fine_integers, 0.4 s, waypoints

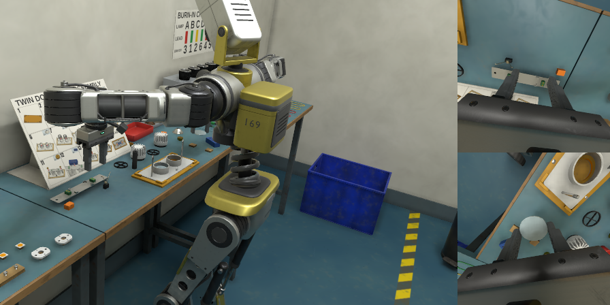R 283 -320 115, 1 0 -100, 64 77 0, 50. L 380 186 122, 1 0 -100, 2 100 0, 54. Base. Camera -421 1150 713, 33 -86 -38, -90 -41 13
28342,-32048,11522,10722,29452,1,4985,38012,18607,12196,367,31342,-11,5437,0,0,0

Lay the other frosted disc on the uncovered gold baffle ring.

30622,-20032,12694,10718,29486,88,3993,38035,18621,12177,359,31336,-24,5437,-8,4,1
